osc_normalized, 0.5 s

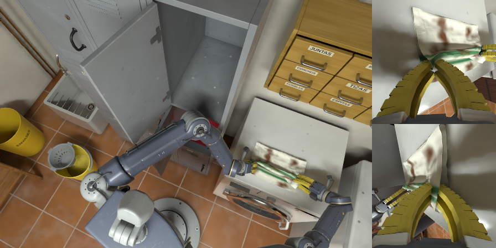R 685 -450 876, 15 77 -61, -8 -61 -79, 0. L 609 -221 877, 56 -40 -72, 12 -83 55, 0. Camera 131 -128 2229, 31 25 -92, 60 -80 -1

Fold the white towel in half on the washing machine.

[0.000, 0.000, 0.000, 0.000, 0.000, 0.000, 0.99, 0.000, 0.000, 0.000, 0.000, 0.000, 0.000, 1.00]
